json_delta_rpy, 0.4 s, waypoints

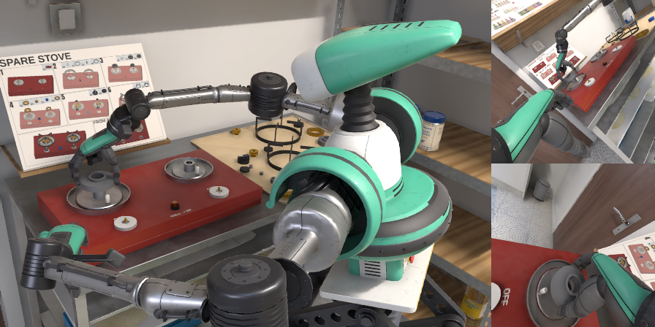R 677 104 122, 2 -2 -100, 84 54 0, 76, tips 16 2 125, 24 93 126, 6 92 126, -10 42 56, -22 41 51. L 479 382 120, 23 -32 -92, -52 76 -39, 90, tips 15 6 125, 21 -99 126, 4 -99 125, -12 -100 122, -28 -99 104. Base. Camera -115 938 729, 38 -81 -44, -89 -44 5

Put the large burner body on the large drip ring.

{"right": {"position": {"x": 0.7, "y": -2.0, "z": -1.3}, "rotation": {"roll": 0.0, "pitch": -0.4, "yaw": 0.0}, "grip": 0.63, "thumb": {"thumb_x": -0.4, "thumb_y": 19.8, "thumb_z": 0.0}, "index": {"index_x": -0.3, "index_y": -8.8, "index_z": 1.2}, "middle": {"middle_x": 0.1, "middle_y": -10.6, "middle_z": -1.0}, "ring": {"ring_x": -0.2, "ring_y": 0.2, "ring_z": -0.2}, "little": {"little_x": 0.4, "little_y": 0.0, "little_z": -0.1}}, "left": {"position": {"x": -0.5, "y": -0.4, "z": 0.8}, "thumb": {"thumb_x": 0.1, "thumb_y": 0.1, "thumb_z": 0.2}, "index": {"index_x": 0.0, "index_y": -0.2, "index_z": 0.0}, "middle": {"middle_x": 0.0, "middle_y": -0.2, "middle_z": 0.0}, "ring": {"ring_x": 0.0, "ring_y": 0.2, "ring_z": 0.0}, "little": {"little_x": -0.1, "little_y": -0.6, "little_z": 0.2}}, "base": {"forward": 0.0, "left": -0.1, "turn_left": 0.0}}
